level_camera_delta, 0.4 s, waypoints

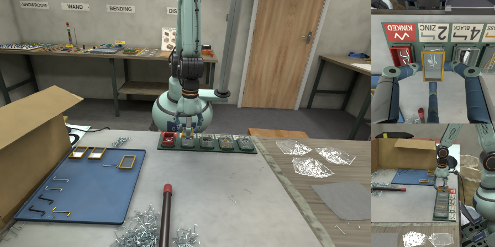R 26 420 759, 0 100 1, 86 1 -51, 46, tips 0 -31 146, 27 15 146, -26 15 146. Base. Camera 488, 2 45 89, 100 -4 0

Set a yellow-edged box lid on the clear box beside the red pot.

R501507500500500500485t500516494i481487491m519489491
